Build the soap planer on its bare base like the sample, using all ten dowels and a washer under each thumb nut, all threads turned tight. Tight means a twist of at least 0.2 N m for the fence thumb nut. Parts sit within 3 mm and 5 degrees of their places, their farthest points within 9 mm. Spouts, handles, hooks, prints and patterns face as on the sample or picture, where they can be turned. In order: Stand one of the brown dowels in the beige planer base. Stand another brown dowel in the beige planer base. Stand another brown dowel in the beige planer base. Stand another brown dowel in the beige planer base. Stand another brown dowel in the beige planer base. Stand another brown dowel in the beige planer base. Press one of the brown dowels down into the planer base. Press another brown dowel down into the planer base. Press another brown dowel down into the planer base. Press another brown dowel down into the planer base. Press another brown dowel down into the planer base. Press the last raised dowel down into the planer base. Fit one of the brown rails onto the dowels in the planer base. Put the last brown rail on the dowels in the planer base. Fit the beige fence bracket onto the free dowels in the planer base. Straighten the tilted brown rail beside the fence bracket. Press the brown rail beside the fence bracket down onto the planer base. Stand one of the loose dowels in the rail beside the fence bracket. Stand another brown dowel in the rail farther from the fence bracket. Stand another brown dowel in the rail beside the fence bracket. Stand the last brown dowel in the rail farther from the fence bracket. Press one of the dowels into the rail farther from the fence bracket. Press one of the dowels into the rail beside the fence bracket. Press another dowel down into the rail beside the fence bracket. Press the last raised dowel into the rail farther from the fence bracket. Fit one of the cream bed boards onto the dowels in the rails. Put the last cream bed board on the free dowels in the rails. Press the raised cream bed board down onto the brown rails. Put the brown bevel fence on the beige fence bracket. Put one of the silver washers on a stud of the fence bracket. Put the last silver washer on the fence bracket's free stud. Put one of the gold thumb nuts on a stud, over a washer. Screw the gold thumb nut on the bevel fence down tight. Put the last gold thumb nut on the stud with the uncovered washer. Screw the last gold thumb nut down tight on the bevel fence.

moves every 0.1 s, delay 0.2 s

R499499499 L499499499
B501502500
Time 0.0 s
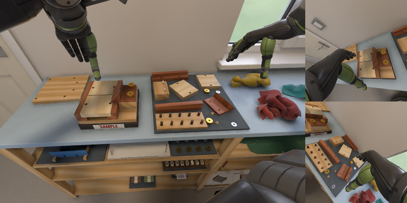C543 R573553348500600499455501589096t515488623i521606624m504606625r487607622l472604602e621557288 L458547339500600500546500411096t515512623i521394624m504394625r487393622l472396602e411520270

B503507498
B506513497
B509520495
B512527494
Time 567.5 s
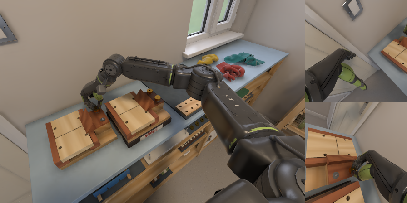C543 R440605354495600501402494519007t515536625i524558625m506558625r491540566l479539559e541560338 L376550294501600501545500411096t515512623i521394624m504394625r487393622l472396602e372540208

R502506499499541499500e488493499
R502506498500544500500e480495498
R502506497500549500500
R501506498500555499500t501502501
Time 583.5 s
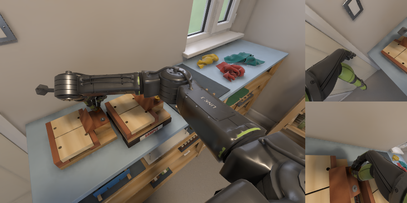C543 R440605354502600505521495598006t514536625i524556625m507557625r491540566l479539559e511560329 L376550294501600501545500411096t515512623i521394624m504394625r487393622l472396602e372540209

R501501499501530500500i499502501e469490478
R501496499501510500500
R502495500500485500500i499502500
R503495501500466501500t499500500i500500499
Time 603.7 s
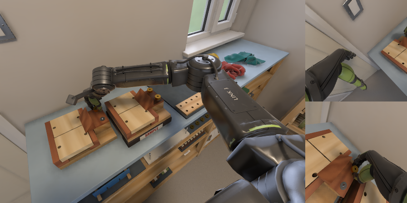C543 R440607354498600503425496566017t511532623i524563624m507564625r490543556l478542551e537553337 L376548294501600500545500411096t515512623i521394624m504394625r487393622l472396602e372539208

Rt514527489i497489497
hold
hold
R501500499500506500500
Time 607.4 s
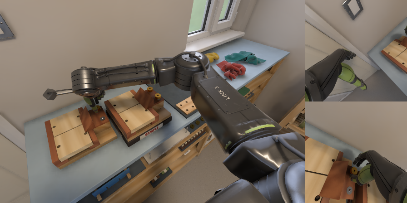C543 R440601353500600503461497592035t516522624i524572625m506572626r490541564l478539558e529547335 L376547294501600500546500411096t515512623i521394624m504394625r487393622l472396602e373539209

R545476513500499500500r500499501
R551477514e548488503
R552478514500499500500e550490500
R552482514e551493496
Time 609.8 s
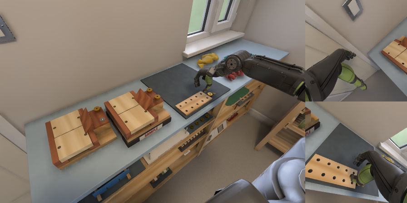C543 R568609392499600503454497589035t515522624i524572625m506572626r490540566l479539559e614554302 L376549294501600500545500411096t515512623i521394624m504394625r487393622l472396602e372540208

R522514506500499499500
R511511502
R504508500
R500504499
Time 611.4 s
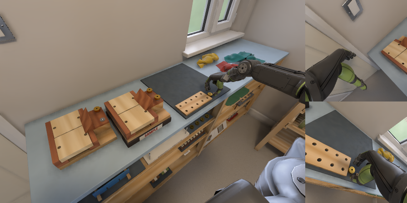C543 R580618396499600503453497588035t515522624i524572625m506572626r490540566l479539559e613555303 L376549294501600500545500411096t515512623i521394624m504394625r487393622l472396602e372540208

R500507499
R500506498
R500504499
R500502499
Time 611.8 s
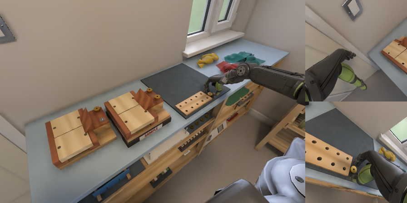C543 R580622396499600503453497588035t515522624i524572625m506572626r490540566l479539559e613556304 L376549294501600500545500411096t515512623i521394624m504394625r487393622l472396602e372540208

hold
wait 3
R499499499
R498498499
hold
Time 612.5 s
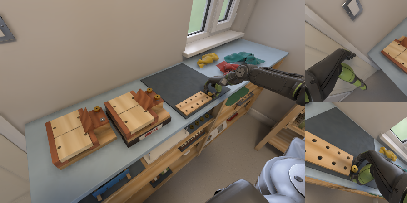C543 R580623396499600503453497588035t515522624i524572625m506572626r490540566l479539559e613556304 L376549294501600500545500411096t515512623i521394624m504394625r487393622l472396602e372540208

hold
hold
Rt500511500i500488500m500488500
hold
Rt500511500i500491499m500489499
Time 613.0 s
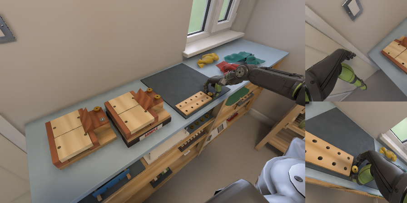C543 R580623396499600503453497588030t515524624i524569626m506570626r490540566l479539559e613556304 L376549294501600500545500411096t515512623i521394624m504394625r487393622l472396602e372540208

Rt499500500i500498500m500498499
Rt500505498i499498499m500497498r500500499
Rt501510497i499496499m500496498r500500497l500500497
Rt501511497m500495498
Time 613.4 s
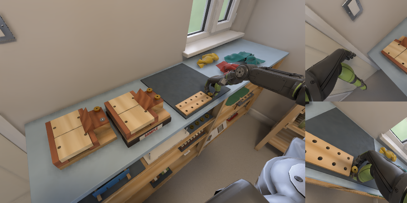C543 R580622396499600503453497588021t515527625i524562626m506564626r490540566l479539559e613556304 L376549294501600500545500411096t515512623i521394624m504394625r487393622l472396602e372540208

Rt501511497i499494498m500494498r500500497
Rr500500497l501501498
Rl501501498
Ri499495499r500500497l501501498
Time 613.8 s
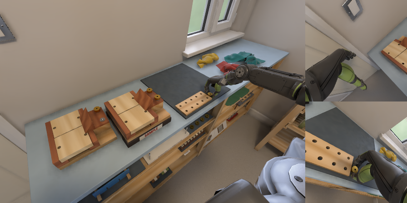C543 R580623396499600503453497588019t515529624i524562625m507563626r490540562l479539556e613556304 L376549294501600500545500411096t515512623i521394624m504394625r487393622l472396602e372540208

R500496498l500500498
R500493498r500501497l500500498
R498487498
R495480497l500501498
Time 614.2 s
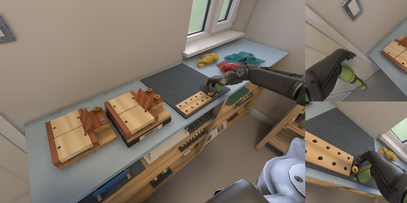C543 R580622396499600503453497588019t515529624i524562626m507563626r490540559l479540553e613555304 L376549294501600500545500411096t515512623i521394624m504394625r487393622l472396602e372540208

R486477494500498500500
R473479488500495500500r499501499
R463480484500494500500
R458479481500493500500
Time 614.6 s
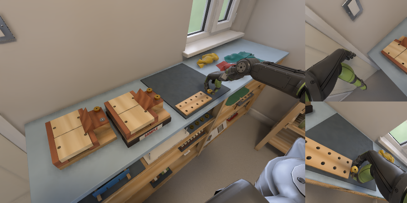C543 R573613394499600503450496586019t515529624i524562626m507563626r490541557l478541551e614554302 L376549294501600500545500411096t515512623i521394624m504394625r487393622l472396602e371540208

R455478480500493500500m499494498r500501499l500501499
R454478480500493500500
R454479480500492501500
R454479480500492501500
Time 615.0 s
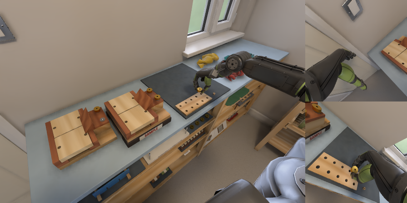C543 R555605386499600503441497581019t515529624i524562626m506563626r490542556l478542551e613554303 L376549294501600500545500411096t515512623i521394624m504394625r487393622l472396602e372540208

R455479480500492500500
R455479480500493500500
R455479480499493500500e487496518
R455479480499492500500e484494519 Le500499499
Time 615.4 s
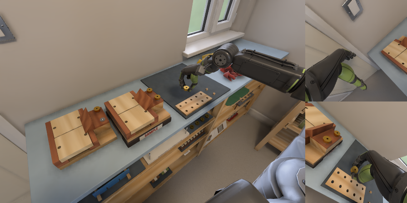C543 R535596377498600503432496574019t515529624i524562626m506563626r490542556l478542551e610554308 L376549294501600500545500411096t515512623i521394624m504394625r487393622l472396602e372540208

R454481480500492500500e481495520
R454483480500492501500e478496521
R453484479500492501500
R453488479500492500500
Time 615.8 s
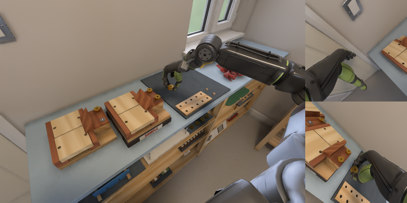C543 R515588369498600503424496565019t515529624i524562626m506563626r490542556l478542551e602551317 L376549294501600500546500411096t515512623i521394624m504394625r487393622l472396602e372539208

R452492479500492500500
R452495479500492500500
R452498479500492501500
R452502479500492501500e465495518
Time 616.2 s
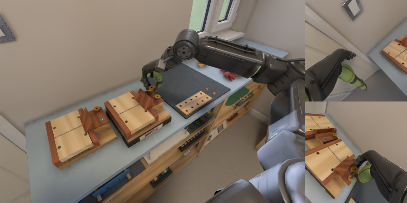C543 R494585360498600502417497555019t515529624i524562626m506563626r490542556l478542551e589550326 L376549294501600500545500411096t515512623i521394624m504394625r487393622l472396602e372539208

R453506479500492501500e462498517
R454510480501493500500e462501515
R455516480500493500500
R456519480500493500500
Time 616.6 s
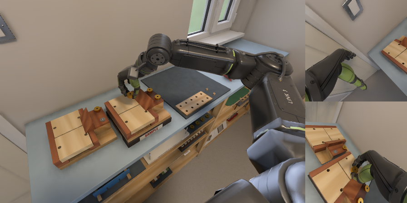C543 R474588351497600502411496546019t515529624i524562626m506563626r490542556l478542551e573550334 L376549294501600501545500411096t515512623i521394624m504394625r487393622l472396602e372540208

R459519482500493501500
R463518484500493501500
R471517487501495501500
R480516490501497501500
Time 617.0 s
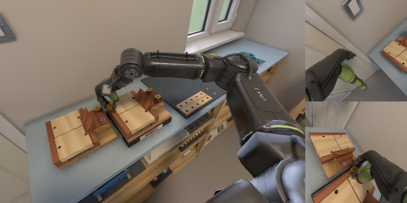C543 R455596343497600501407497536019t515529624i524562626m506563626r490542556l478542551e557553337 L376549294501600500545500411096t515512623i521394624m504394625r487393622l472396602e372539208

R490514495500498500500
R497509498
R501505499500500501500t499510497r500501500
hold
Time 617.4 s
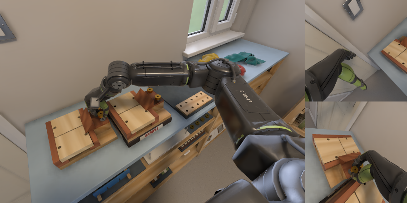C543 R449603341497600502405497532019t516529624i524562626m506563626r490542556l478542551e551557338 L376549294501600500545500411096t515512623i521394624m504394625r487393622l472396602e372539208

hold
hold
hold
hold
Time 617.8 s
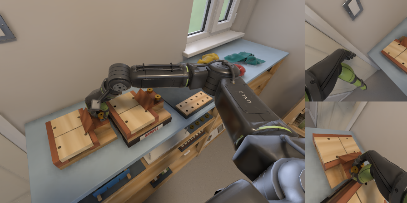C543 R449603341496600501406496533019t514529624i524561626m506563626r490543556l478542551e551557338 L376549294501600500545500411096t515512623i521394624m504394625r487393622l472396602e372539208

R502499501
R503499501t501511498
hold
hold
hold
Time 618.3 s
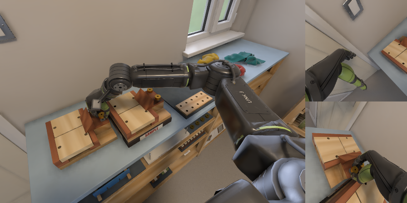C543 R450603341496600502406496533019t514529624i524561626m506563626r490543556l478542551e552557338 L376549294501600500545500411096t515512623i521394624m504394625r487393622l472396602e372539208

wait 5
R500500499499500499500
R499501499
R499501499499500500500
Rt502511497e498499500
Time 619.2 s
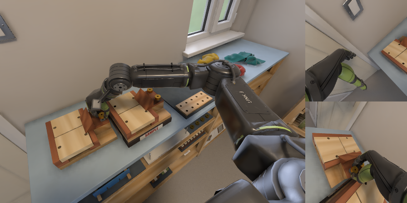C543 R449604341497600501406497533019t514529624i524561626m506563626r490543556l478542551e551557338 L376549294501600500545500411096t515512623i521394624m504394625r487393622l472396602e372539208

hold
R501499500
hold
hold
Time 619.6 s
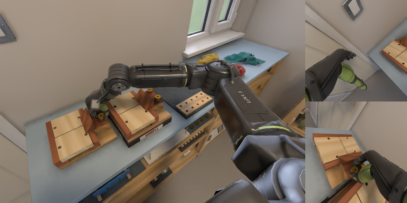C543 R449604341497600500406497533019t515529624i524562626m506563626r490543556l478542551e550558338 L376549294501600500545500411096t515512623i521394624m504394625r487393622l472396602e372539208

R502500499
R502501499
R502502500
R501502500
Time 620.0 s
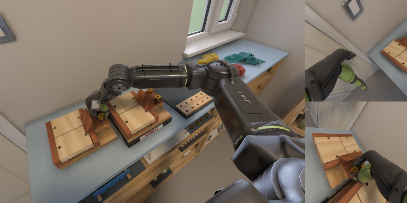C543 R449605341497600500406497533019t515529624i524562626m506563626r490543556l478542551e551558338 L376549294501600500545500411096t515512623i521394624m504394625r487393622l472396602e372539208

R501502500
R501502499500502500500
R501501499500514500500
R501500500500527500500
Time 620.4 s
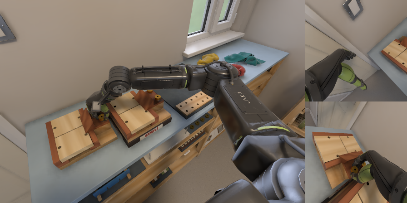C543 R449606341497600500406497534019t515529624i524562626m506563626r490543556l478542551e551559338 L376549294501600500545500411096t515512623i521394624m504394625r487393622l472396602e372539208

R500500500500534500500e482499500
R500500500500536500500
R500500500500536500500
R501500500500535500500e470499497
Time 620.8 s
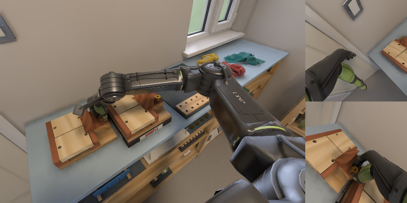C543 R449606341497600501431497572019t515528624i524561626m506563626r490543556l478542551e544558338 L376549294501600501545500411096t515512623i521394624m504394625r487393622l472396602e372539208

R501500500500535500500
R500500500500535499500
R500500501500535499500
R501500501500533500500e467498491
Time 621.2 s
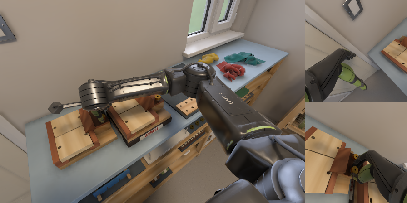C543 R449606341499600502476497597019t514528624i524561626m506563626r490543556l478542551e531559336 L376549294501600500545500411096t515512623i521394624m504394625r487393622l472396602e372539208

R501499500501521500500
hold
hold
R501500500499500500500
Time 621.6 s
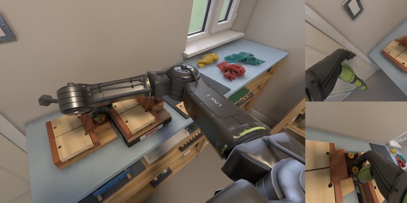C543 R449606341500600504507496600019t514528624i524561626m506563626r490543556l478542551e523558333 L376549294501600500546500411096t515512623i521394624m504394625r487393622l472396602e372539209

hold
Rt502509498i500497499m500496499
Rt501503500i500499500m500499500
Rt500499500i500501500m500501500
Rt500497500i500503500m500503500
Rt500495500i500505500m500505500
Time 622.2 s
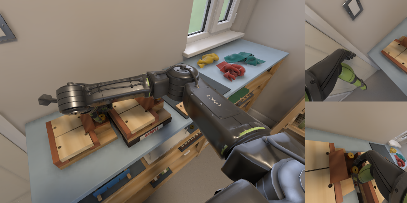C543 R449606341500600503507497600020t514527625i524561626m506564626r490543556l478542551e522558333 L376549294501600500545500411096t515512623i521394624m504394625r487393622l472396602e372539208

Rt501493500i500510500m500508500r500498503l500498504
Rt501497500i500508500r500497504l500499503
Rm500503499r500498506l501498505
Rl501499502
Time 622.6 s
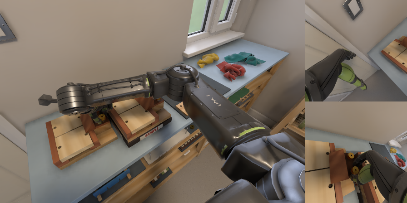C543 R449607341500600503507497600035t514521625i524570626m506571626r490541559l478541553e522558333 L376549294501600500545500411096t515512623i521394624m504394625r487393622l472396602e372539208

Rl500500502
Rr500500502l500500502
Rr500500502
Rr500500502
Rr500500502l500500502
Rr500500502
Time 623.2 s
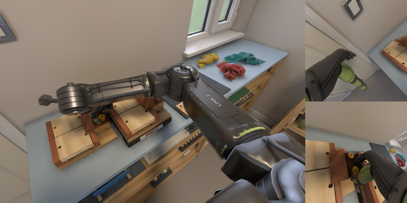C543 R449606341500600503507497600035t515522625i524572626m506571625r490540565l478540558e522558333 L376549294501600500545500411096t515512623i521394624m504394625r487393622l472396602e372539208

R501498500
R502495499501500500500e498490500
R502491498502500499500l501499501e498485500
R502489498e497485500
R502489498501500499500e497489499
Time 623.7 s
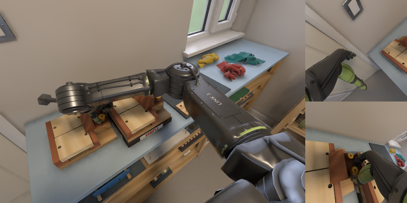C543 R449604341501600505507495600035t515522625i524572626m506571625r490540566l479539560e522555333 L376548294501600500545500411096t515512623i521394624m504394625r487393622l472396602e372539208

R502493499e497494499
Re500498500
hold
hold
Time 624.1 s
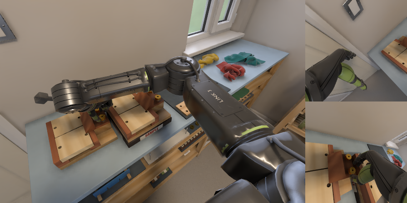C543 R449603341502600505507495600035t515522625i524572626m506571625r490540566l479539560e522552333 L376549294501600500545500411096t515512623i521394624m504394625r487393622l472396602e372540208

hold
hold
R502499499500478500500t500513500i500487500m500489500
R502499500500455500500
R504499500500447500500t500512500i500491500m500488500e551498511
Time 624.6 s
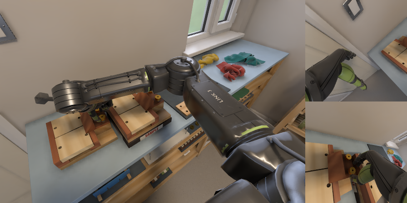C543 R449603341501600505495495600030t515524625i524569626m506569625r490540566l479539560e525552334 L376549294501600500545500411096t515512623i521394624m504394625r487393622l472396602e373540208

R503498500500447501500i500495500m500495500e550498507
R502498500500449501500t501505498i499495499m500498499l500500499
R501498500500452501500t502516494i498490497m500493497r500500497l500500498e535497501
R501498500499456501500t500499500i500500499m500499500r500499500l500501500
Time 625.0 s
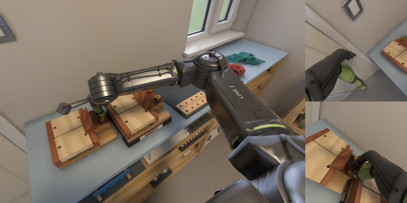C543 R450602341498600504427495568007t515536624i524557626m506558625r490540566l479539560e545551338 L376548294501600500545500411096t515512623i521394624m504394625r487393622l472396602e372539208

R501498501499461501500t499495502i501503501r500500501l500500501
R502499501500464501500
R501498501500464501500
R501498502500463501500
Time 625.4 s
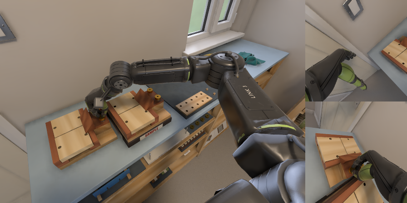C543 R450602341496600501401496514006t515537624i524557626m506557625r490540566l479539560e552551338 L376549294501600500545500411096t515512623i521394624m504394625r487393622l472396602e372539208

R500499501500463501500e484527499
R500503499500473501500
R502509499
R502507500501509500500
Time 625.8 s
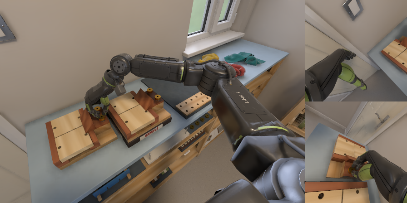C543 R449603341495600498406494466006t515536625i524557626m506557625r490540566l479539560e547561337 L376549294501600500545500411096t515512623i521394624m504394625r487393622l472396602e372540208

R503506499501527499500
R503506499500536499500t501500500
R503506499499538500500e510496500
R502506498499538500500e502500500
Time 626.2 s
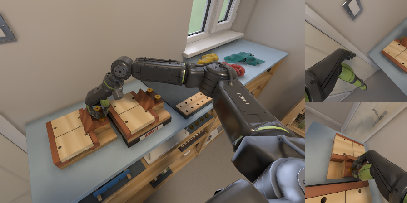C543 R449604342495600501400495496006t514536624i524557626m506558625r490540566l479539560e551558338 L376549294501600501545500411096t515512623i521394624m504394625r487393622l472396602e372540208

R502506498500539499500m501500501e493502500
R502506497500542499500t502499500e483502500
R501506497500547500500i499501499e474501500
R501506497500550500500e462503498
